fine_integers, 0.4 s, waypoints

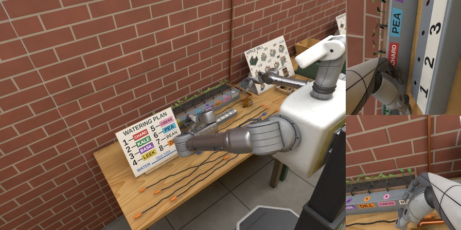R 707 -358 127, 19 68 -71, 96 -27 0, 11, tips 17 31 122, 18 70 124, 7 47 80, -11 44 71. L 721 151 30, 26 63 -73, -94 35 -3, 15, tips 16 -29 122, 18 -73 123, 7 -47 80, -11 -43 72. Base. Camera -228 740 1003, 70 -38 -60, -55 -83 -12
70723,-35757,12676,-20194,-15372,-8349,1071,1651,3149,12249,1825,7004,12376,673,4677,7974,-1104,4356,7140,72056,15093,3028,-14169,20033,5216,1506,1606,-2856,12221,1775,-7269,12341,669,-4695,8004,-1106,-4330,7156,0,0,0

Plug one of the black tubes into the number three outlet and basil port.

70699,-35790,12660,-20193,-15367,-8348,1051,1659,3151,12267,1827,7030,12363,662,4700,7940,-1102,4356,7150,72091,15168,391,-13814,20242,5039,1495,1608,-2944,12224,1773,-7219,12338,664,-4740,8010,-1058,-4328,7165,17,-3,-1
